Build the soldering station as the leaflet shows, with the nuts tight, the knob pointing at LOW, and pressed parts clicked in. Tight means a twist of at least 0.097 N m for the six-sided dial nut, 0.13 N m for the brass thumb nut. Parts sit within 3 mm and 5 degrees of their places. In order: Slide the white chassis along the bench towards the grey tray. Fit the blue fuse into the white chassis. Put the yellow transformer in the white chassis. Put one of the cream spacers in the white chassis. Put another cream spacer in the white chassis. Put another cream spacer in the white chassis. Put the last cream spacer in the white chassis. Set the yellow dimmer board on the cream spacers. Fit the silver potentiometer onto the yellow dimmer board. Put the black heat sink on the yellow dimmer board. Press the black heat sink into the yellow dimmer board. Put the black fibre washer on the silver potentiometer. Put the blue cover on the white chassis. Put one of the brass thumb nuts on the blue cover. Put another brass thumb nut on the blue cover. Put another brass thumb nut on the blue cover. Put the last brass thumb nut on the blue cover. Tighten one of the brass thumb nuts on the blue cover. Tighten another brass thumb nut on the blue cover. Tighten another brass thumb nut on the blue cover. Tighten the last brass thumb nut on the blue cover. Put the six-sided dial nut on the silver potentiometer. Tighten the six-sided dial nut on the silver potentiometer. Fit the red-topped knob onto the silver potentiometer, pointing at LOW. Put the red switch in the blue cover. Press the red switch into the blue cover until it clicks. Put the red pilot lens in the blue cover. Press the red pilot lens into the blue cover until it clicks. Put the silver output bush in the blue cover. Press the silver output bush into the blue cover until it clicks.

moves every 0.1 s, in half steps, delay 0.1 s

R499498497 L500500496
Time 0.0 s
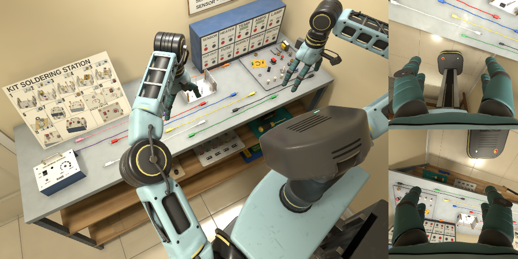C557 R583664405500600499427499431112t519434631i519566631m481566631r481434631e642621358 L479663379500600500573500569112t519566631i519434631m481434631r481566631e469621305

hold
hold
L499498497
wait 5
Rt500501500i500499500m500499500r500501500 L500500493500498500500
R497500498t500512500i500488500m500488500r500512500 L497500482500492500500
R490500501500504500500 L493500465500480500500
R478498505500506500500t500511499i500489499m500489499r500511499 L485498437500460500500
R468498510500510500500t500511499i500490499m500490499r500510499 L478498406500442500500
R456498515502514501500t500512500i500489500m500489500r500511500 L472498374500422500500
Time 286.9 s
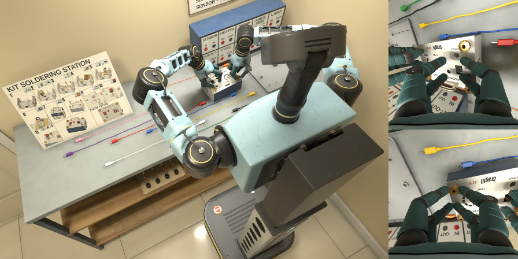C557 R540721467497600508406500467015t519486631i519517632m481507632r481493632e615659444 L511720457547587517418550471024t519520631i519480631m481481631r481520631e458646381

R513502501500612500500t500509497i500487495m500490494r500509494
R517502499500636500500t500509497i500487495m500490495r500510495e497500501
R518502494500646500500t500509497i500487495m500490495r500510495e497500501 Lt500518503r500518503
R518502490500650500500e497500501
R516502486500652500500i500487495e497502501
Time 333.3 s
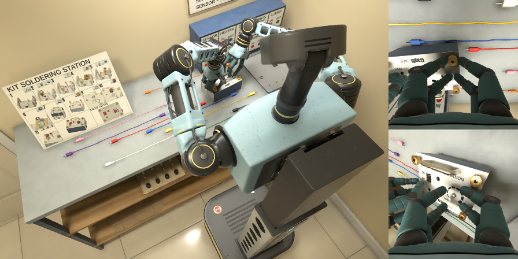C557 R530720469463586466563550559023t519481631i519520631m481520631r481481631e612669443 L509721449496600507411500454016t518515632i519483631m481492631r481508631e479630387

L499500502500496500500t500493497i500510497m500507496r500493496
Lt500490496i500515494m500511494r500488493
Li500515494m500511494
Rm500526503 L501502503500504500500i500515494
L504502505500524500500m500511495
L507502507500552500500
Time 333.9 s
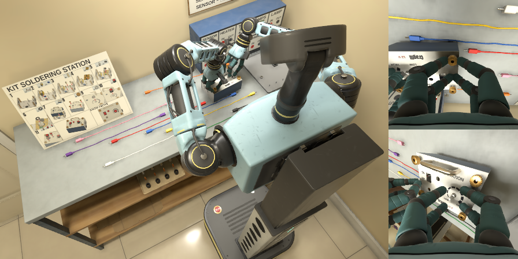C557 R530720469463586466563550559023t519481631i519520631m481520631r481481631e612669443 L509721449495600508414500449013t518513631i519484631m481494630r481505630e479629387

L512502507500590500500t500492497i500513495m500509496r500491496
L517502506500622500500i500514495m500510495r500490495
L520502503498642499500t500491497m500511495r500489495
L522502499500650500500
L520502494500654500500
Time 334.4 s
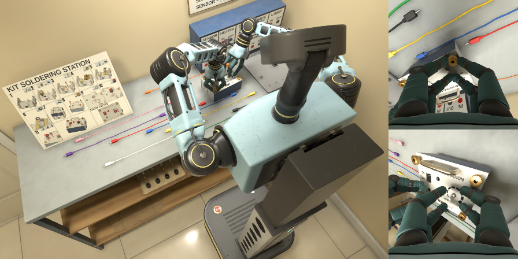C557 R530720469463586466563550559023t519481631i519520631m481520631r481481631e612669443 L512721450500600509400500507013t518513631i519485631m481494630r481505630e475633387

L519502488500654500500
Ri500525503 L517502484500656500500
L512502481500656500500e484524499
L507502481500656500500
Rm500525504 L502502478500656500500
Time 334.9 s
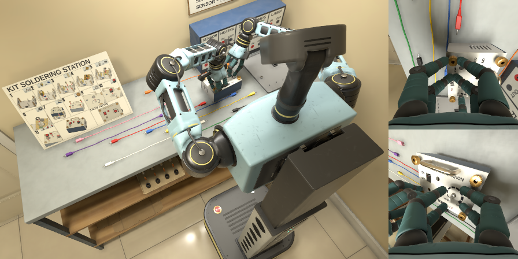C557 R530720469463586466563550559022t519481631i519520631m481520631r481481631e612669443 L516721447508600504457500590012t519513631i519485631m481494630r481505630e470639387

L498502477498654499500
L492502479498654499500
Rm500526503 L488502481500654500500
L484502483500656500500
Rm500527503 L480502487500656500500
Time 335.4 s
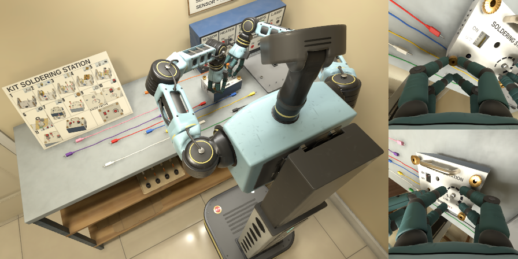C557 R530720469463586465563550559022t519481631i519519631m481519631r481481631e612669443 L515721443507600495558500581012t519514631i519486631m481494630r481505630e468644387

L478502491499656502500e499510502
L476502497499656502500e500504500
L476502501499656502500
L475502506500656500500
L476502511500654500500
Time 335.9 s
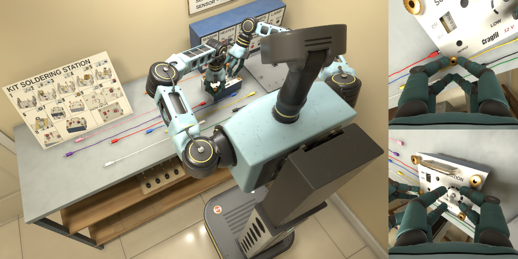C557 R530720469463586466563550559022t519481631i519519631m481519631r481481631e612669443 L511721441499600492599500488012t519514631i519486631m481494630r481505630e467646387

Rm500528503 L479502515499654502500
Rm500528502 L482502517499650502500t500493497i500509496m500508496r500492496
L487502518499630502500t500498499i500503499m500502499r500498499
L490502515500596500500t500501500i500499500m500499500r500501500
L495500508500538500500t500504500i500497500m500497500r500503500
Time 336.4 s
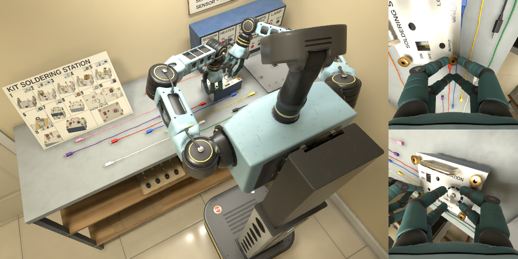C557 R530720469463586466563550559022t519481631i519519631m481519631r481481631e612669443 L508721443492600497541500409013t519514631i519485631m481494630r481506630e467648387

L500498500500480500500t500505500i500495500m500494500r500506500
L505498492500422500500t500506500i500493500m500490500r500511500e503488499
L510498487500382500500t500502500i500498500
Ri500526502 L516500486500360500500m500494501
Rm500528502 L517502487498350499500i500502500
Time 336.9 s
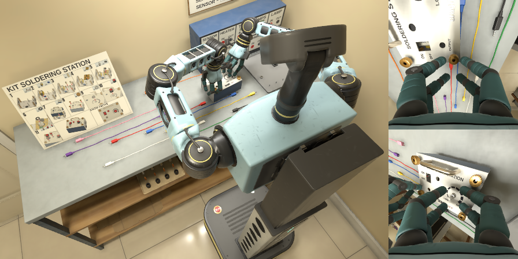C557 R530720469463586466563550559022t519481631i519520631m481519631r481481631e612669443 L508721443493600496553500415025t519520631i519479631m481485631r481515631e467647387

L520502491498346499500t500499500m500498500
L521502497498344499500
L522500502500344500500m500499500
L523500505499344502500e506488501
Ri500525503 L522502509500344500500e506484501
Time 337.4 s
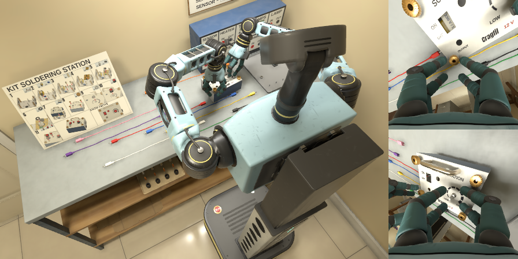C557 R530720469463586466563550559023t519481631i519520631m481520631r481481631e612669443 L512721441501600492600500503022t519519631i519481631m481482631r481518631e467646387

L519502514500344500500e506480499
L516502519500344500500
Ri500524503m500527502 L512500522498346499500
L507500523498346499500
L504502524500344500500
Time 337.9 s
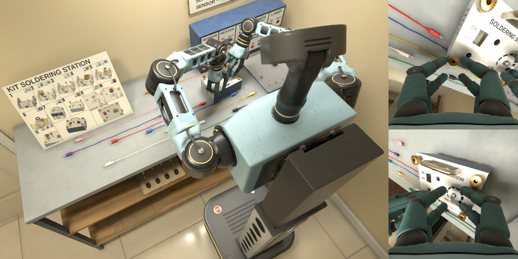C557 R530720469463586466563550559023t519481631i519520631m481520631r481481631e612669443 L515721443507600496545500589022t519519631i519481631m481481631r481518631e469643387

L500502523500344500500
L495502523500344500500
L489500521501344498500e519466500
L486500519501344498500t500494500i500505500m500505500r500496500
L481502516500344500500
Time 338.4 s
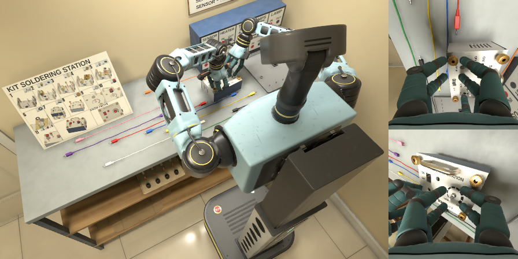C557 R530720469463586466563550559023t519481631i519520631m481520631r481481631e612669443 L515721448507600505444500583022t519519631i519481631m481481631r481518631e471639387

L480502513500344500500t500494500i500505500m500505500r500496500
L479502508500346500500t500499500i500501500m500505500r500496501
L479502503500350500500m500505500r500496500
Ri500523503 L481500500500370500500i500500499m500505500r500495500
L484502499500398500500m500505500r500495500
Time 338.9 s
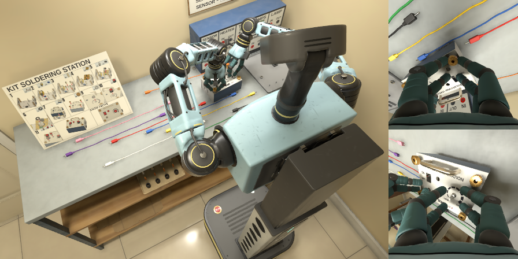C557 R530720469463586466563550559023t519481631i519520631m481520631r481481631e612669443 L511721449499600509400500492015t519515632i519484632m481488631r481513631e476632387

L490500501500436500500m500505500r500495500
Lm500505500r500495500
Lt500497499i500503499m500502499r500498499
L499502502500496500500t500493498i500508498m500506497r500494497
Lt500491496i500513495m500511494r500489494
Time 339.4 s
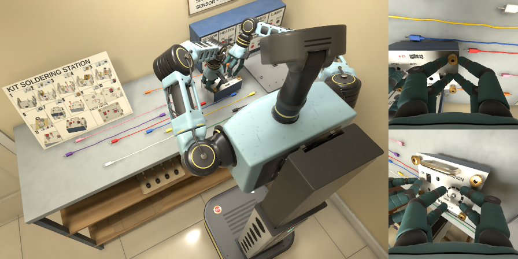C557 R530720469463586466563550559023t519481631i519520631m481520631r481481631e612669443 L509721449496600507414500449015t519514632i519483631m481493632r481507631e479630387

Ri500523504 Lt500491496i500514495m500512494r500488494
L501502503500506500500t500491496
L505502503500526500500
L510502504500554500500
L516502505500592500500
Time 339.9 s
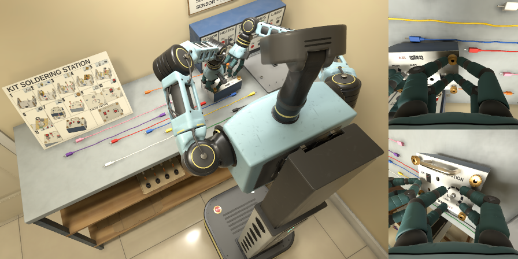C557 R530720469463586466563550559022t519481631i519519631m481520631r481481631e612669443 L509721449496600508411500454012t519512631i519485631m481495630r481506630e478630387

L520504505499622502500
L522504502499642502500
L523502498500650500500
Rm500526503 L521502492498654499500
Ri500524503 L520502487498656499500
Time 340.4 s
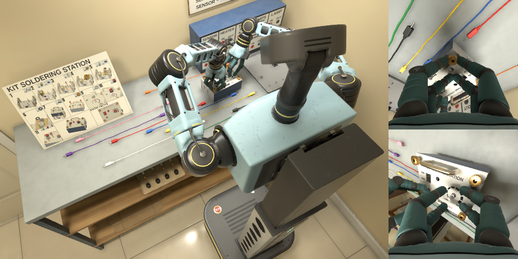C557 R530720469463586466563550559022t519481631i519519631m481520631r481481631e612669443 L513721450503600508407500537012t519513631i519485631m481495630r481506630e474635387

L515502483500656500500
L512502481500656500500
L507502478500656500500e484526499
L500504477500656500500e488520500
L496502476500656500500
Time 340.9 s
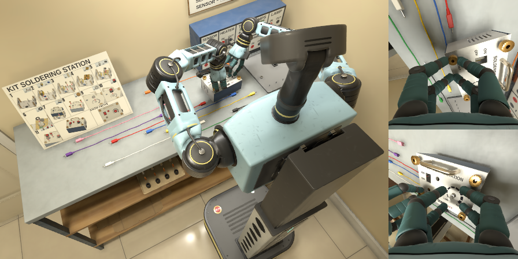C557 R530720469463586466563550559022t519481631i519519631m481520631r481481631e612669443 L516721446508600502487500599012t519513631i519485631m481495630r481506630e470641387

Rm500527503 L490502478498656499500
L487502480498656499500
L482502484500656500500
L480502487500656500500
L476502492499656502500
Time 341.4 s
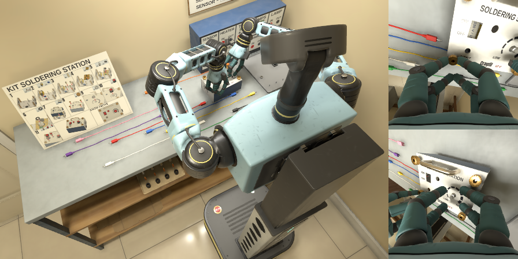C557 R530720469463586466563550559022t519481631i519519631m481520631r481481631e612669443 L515721442505600494581499559012t519513631i519485631m481495630r481506630e468645387

Ri500524502 L475502499499656502500
L475502503499656502500
L476502509500656500500e498502499
Ri500524502 L478502512500654500500
L481502516500654500500
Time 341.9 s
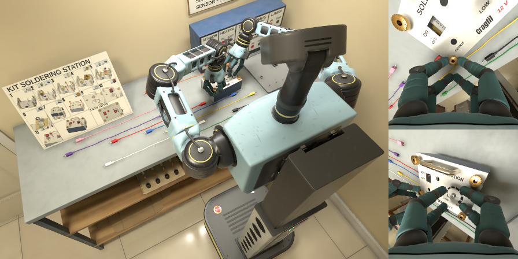C557 R530720469463586466563550559023t519481631i519520631m481520631r481481631e612669443 L510721441497600493590500457012t519513631i519486631m481495630r481506630e467647387

L483502520499650502500t500493498i500509497m500508496r500492496
L488502519499630502500t500498499i500503499m500502499r500498499
L492502516499596502500t500501500i500499500m500499500r500501500
Rm500526503 L497502508500538500500t500503500i500496500m500497500r500503500
L501500498500480500500t500505500i500494500m500494500r500506500
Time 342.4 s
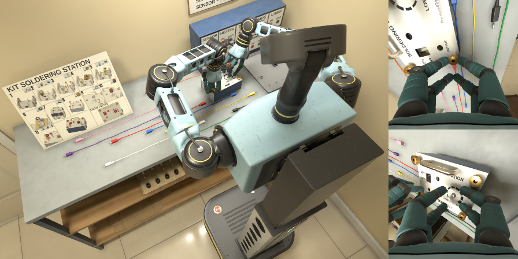C557 R530720469464587466563550559023t519481631i519520631m481520631r481481631e611669443 L507721444492600498525500403015t519515631i519484631m481493631r481508631e467648387

Ri500524503 L505500492500422500500t500506500i500494500m500489500r500510500
L510500487500382500500t500503499i500499500e504490500
L514500485500360500500t500499500
L517500487500350500500t500498500r500503500
L520500491498346499500m500498500
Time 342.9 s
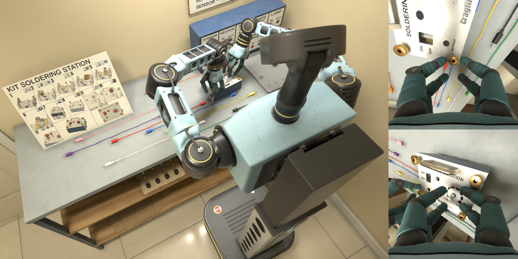C557 R530720469464587466563550559023t519481631i519520631m481520631r481481631e611669443 L509721442494600494576500435023t519519631i519481631m481483631r481517631e467647387

L522500495498344499500
L523502500498344499500
L523502505500344500500
L520502510500344500500e503486499
L518500513500346500500e506482501
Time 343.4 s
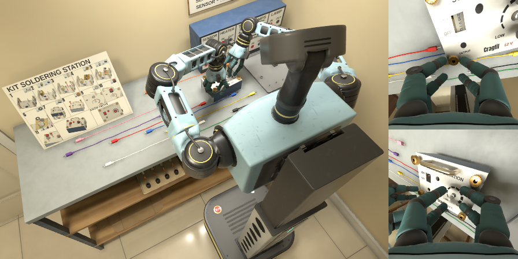C557 R530720469464587466563550559023t519481631i519520631m481520631r481481631e611669443 L513721441503600492594500535022t519519631i519481631m481481631r481518631e467646387

L516500517500346500500
L513500520498344499500
L510500522500344500500
L504502524500344500500
L499502525500344500500
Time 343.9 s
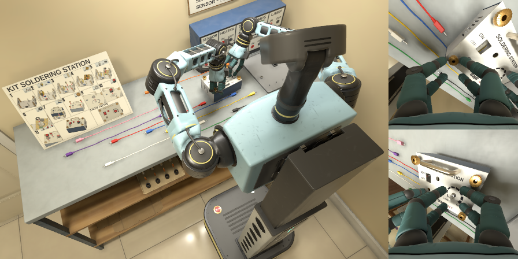C557 R530720469464586466563550559023t519481631i519520631m481520631r481481631e611669443 L516721444508600499515500599022t519519631i519481631m481481631r481518631e469643387

L492502524500344500500e518472502
L489500521501344498500e519466500
L486500519501344498500t500495500i500504500m500504500r500496500
L483500516501344498500
L478502512500344500500t500495500i500504500m500504500
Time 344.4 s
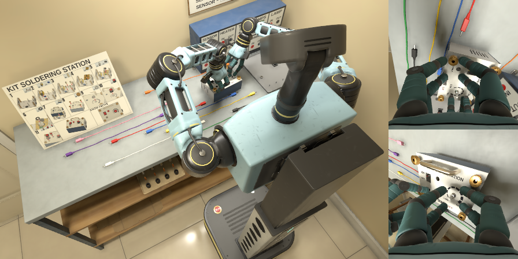C557 R530720469464586466563550559023t519481631i519520631m481520631r481481631e611669443 L514721449505600507421500561018t519516631i519483631m481483631r481517631e472637387

Rm500526504 L477502507500346500500t500495500i500501500m500504500r500496500
L477502502500350500500t500500499i500499500m500504500r500496500
L482502498500370500500t500501499m500504500r500496500
L487502499500398500500m500504500r500496500
Ri500523503m500526503 L491500499500436500500m500504500r500496500
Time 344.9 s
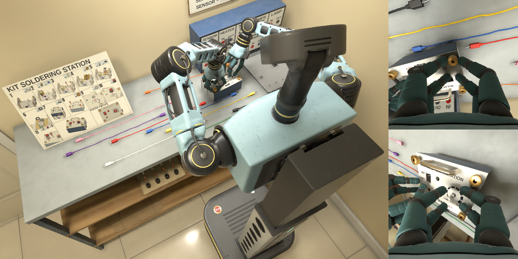C557 R530720469464587465563550559023t519481631i519520631m481519631r481481631e611669443 L510721449497600508406500467017t519515631i519483631m481488631r481511631e477632387

Lm500504500r500496500
Lt500501500m500504500r500496500
Lm500504500r500496500
Lt500499500i500503499m500502499r500498499
Lt500495499i500508498m500506497r500494497
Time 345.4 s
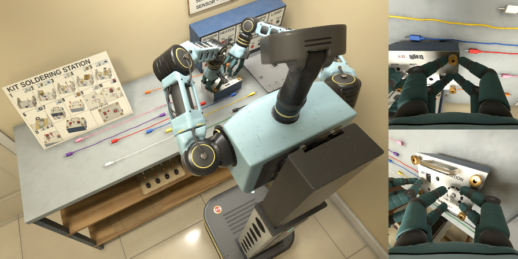C557 R530720469464587466563550559023t519481631i519520631m481519631r481481631e611669443 L509721449495600508414500448018t519516631i519483631m481493631r481507631e478630387

Lt500496500i500504500m500503500r500497500
Lt500501500i500501500m500501500r500499500
L501502503t500497499i500505498m500506498r500495498
L501502506t500494498i500510496m500511495r500490495
Lt500492497i500512495m500513494r500488494
Lm500512494r500488494
Ri500522503m500526502 Lt500491497i500511496m500513494r500487494
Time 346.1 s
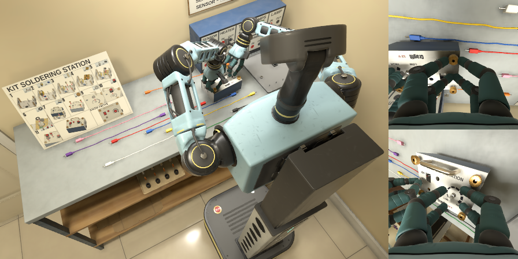C557 R530720469464587466563550559023t519481631i519520631m481519632r481481631e611669443 L509721449495600507414500448013t519514631i519486630m481494631r481506631e478631387

hold
hold
Rm500526502 L503502502500522500500t499492497
L507502504500550500500
L512502503500588500500
L517502503500620500500
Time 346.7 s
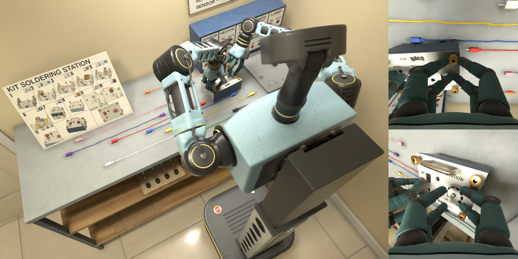C557 R530720469463587466563550559023t519481631i519520631m481520631r481481631e612669443 L510721449496600508410500457012t518514631i519486630m481494631r481506631e478631387

L521502501500640500500
L522502499500650500500
L520502494500654500500
L518502490500656500500
Ri500522504 L514502485500656500500
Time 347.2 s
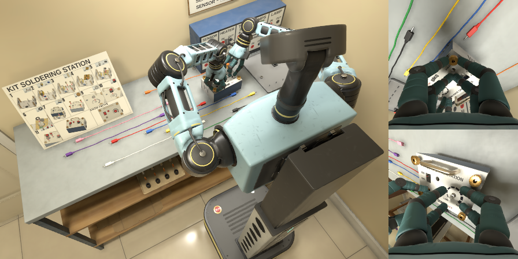C557 R530720469463586466563550559023t519481631i519520631m481519631r481481631e612669443 L514721449504600508411500545012t518514630i519486630m481494631r481506631e473636387

L512502481500656500500
L507502481500654500500e487522499
L502502478500654500500
L497502479498654499500
L494502480498656499500
